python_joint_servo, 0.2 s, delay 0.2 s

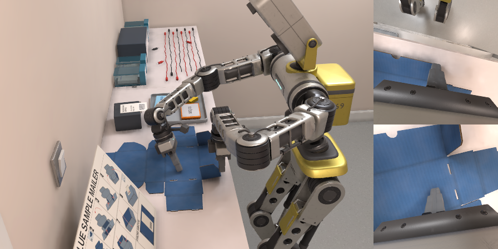R joints 80 -3 -90 45 -72 85 -131, 473 68 898, -34 27 -90, 10 96 25, 0. L joints 94 42 -103 127 -93 80 -96, 324 125 926, -1 0 -100, 1 100 0, 0. Torso joints 419. Base. Camera 485 1296 1823, -3 -85 -52, -100 6 -4
right.servo_j([1.395, -0.046, -1.573, 0.793, -1.249, 1.491, -2.283])
right.gripper.move(0.000)
left.servo_j([1.646, 0.729, -1.801, 2.213, -1.618, 1.395, -1.667])
left.gripper.move(0.000)
torso.move(0.419)
base.move(0.000, 0.000, 0.000)

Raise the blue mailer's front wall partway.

right.servo_j([1.373, -0.054, -1.584, 0.775, -1.257, 1.480, -2.296])
left.servo_j([1.701, 0.713, -1.757, 2.147, -1.624, 1.422, -1.714])
torso.move(0.418)
